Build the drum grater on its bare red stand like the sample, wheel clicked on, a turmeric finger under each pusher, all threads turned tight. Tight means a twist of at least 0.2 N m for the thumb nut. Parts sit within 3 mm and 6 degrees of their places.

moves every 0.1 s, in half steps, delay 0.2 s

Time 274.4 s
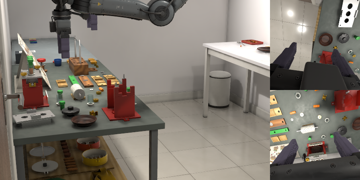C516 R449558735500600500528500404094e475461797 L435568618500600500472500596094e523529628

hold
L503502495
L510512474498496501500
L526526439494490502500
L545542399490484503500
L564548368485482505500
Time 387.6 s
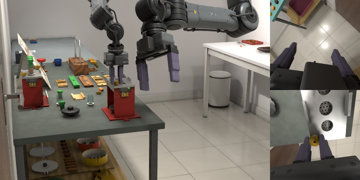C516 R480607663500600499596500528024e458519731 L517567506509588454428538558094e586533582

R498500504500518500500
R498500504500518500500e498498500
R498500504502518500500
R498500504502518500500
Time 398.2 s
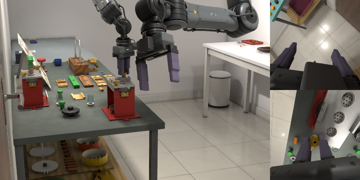C516 R487606701500600500431500427024e443495749 L517568506509588454428538558094e586533582

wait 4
R500500500500546500500
R500500500500592500500
R500500500500606500500
R500500500500606500500
R500500500500608500500
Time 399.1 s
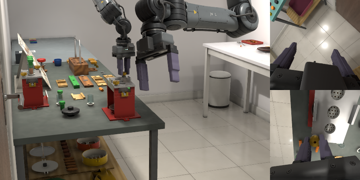C516 R487606701500600500411500454024e445496751 L517568506509588454428538558094e586533582

R498500500500608500500e513510520
R498500500500608500500
R498500500500608500500
R498500500498608500500
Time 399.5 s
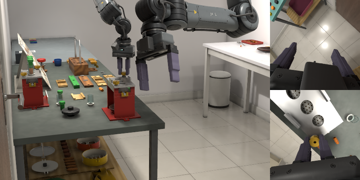C516 R487606701500600500405500533024e449500756 L517567506509588454428538558094e586533582

R498500500498608500500
R498500500500608500500e510510514
R498500500500608500500
R496500502500608500500
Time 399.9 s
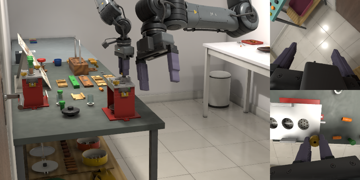C516 R488606701500600500459500591024e452503760 L517568506509588454428538558094e586532582

R496500502500608500500
R496500502500608500500
R496500502500608500500e512508512
R498500502500608500500
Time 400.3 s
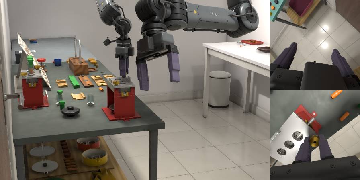C516 R488606701500600500539500592024e455506763 L517567506509588454428538558094e586533582

R498500502500606500500
R498500504500608500500
R498500504500608500500
R498500504500606500500e514508510
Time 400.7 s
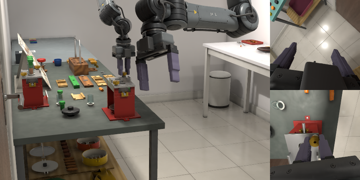C516 R487606701500600500597500526024e460509767 L517567506509588454428538558094e586533582

R498500504500608500500
R498500504500608500500
R500500504500608500500
R500500502500608500500
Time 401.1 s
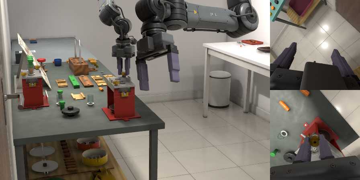C516 R487606701500600500590500456024e462510768 L517567506509588454428538558094e586533582

R500500502500600500500e514508506
R500500502500562500500
R500500502502522500500
hold
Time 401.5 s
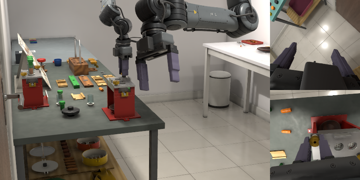C516 R487606701500600500532500405024e466513771 L517567506509588454428538558094e586533582

hold
R500500502500500500510
hold
hold
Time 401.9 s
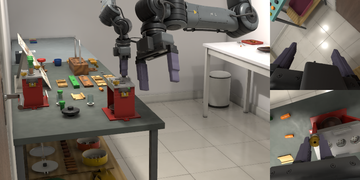C516 R487606701500600500522500402024e467513771 L517568506509588454428538558094e586533582

hold
hold
hold
R500500500500492500500
